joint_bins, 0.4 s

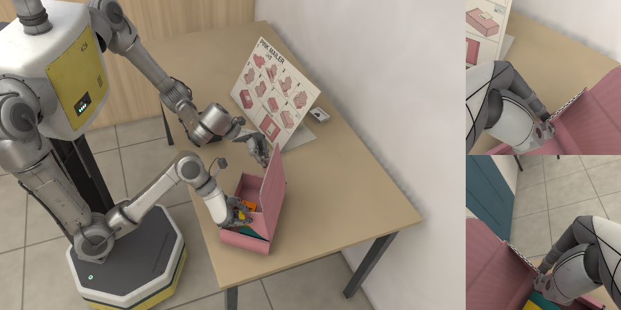R joints 18 14 -36 112 -16 -94 135, 627 -142 975, 63 41 -65, 26 -91 -32, 0, tips 18 47 132, 17 66 137, 7 49 67, -11 46 60. L joints 24 15 -43 108 -10 -90 136, 644 66 973, 55 -52 -65, -42 -85 32, 0, tips 17 -43 132, 18 -61 137, 7 -48 68, -12 -47 60. Torso joints 840. Base. Camera 706 -698 1884, -14 64 -75, 98 22 0

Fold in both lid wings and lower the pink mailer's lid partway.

115 132 121 131 119 141 129 1 128 128 128 128 128 128 128 128 128 128 128 128 115 133 123 131 119 142 128 0 128 128 128 128 128 128 128 128 128 128 128 128 128 128 128 128
